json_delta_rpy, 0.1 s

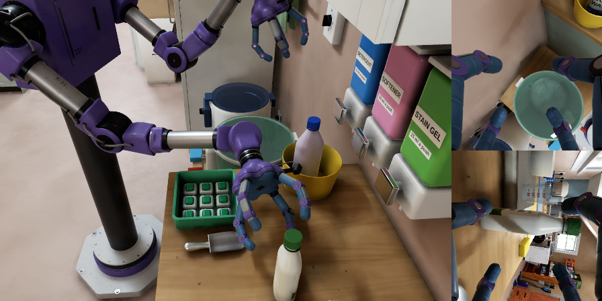R 821 -427 1013, 50 -83 -26, -52 -52 68, 132, tips 0 -76 179, 76 -1 179, 0 76 179, -76 0 179. L 735 170 1197, 50 -6 -87, 15 -98 16, 100, tips 0 60 179, 59 0 179, 0 -59 179, -59 0 179. Camera 858 -929 1622, -23 75 -62, 96 28 -1

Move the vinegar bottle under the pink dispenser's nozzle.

{"right": {"position": {"x": 1.5, "y": -1.7, "z": -0.8}, "grip": 0.63, "thumb": {"thumb_x": 0.0, "thumb_y": 2.0, "thumb_z": 0.0}, "index": {"index_x": -1.0, "index_y": 0.0, "index_z": 0.0}, "middle": {"middle_x": 0.0, "middle_y": -1.0, "middle_z": 0.0}, "ring": {"ring_x": 1.0, "ring_y": 0.0, "ring_z": 0.0}}}
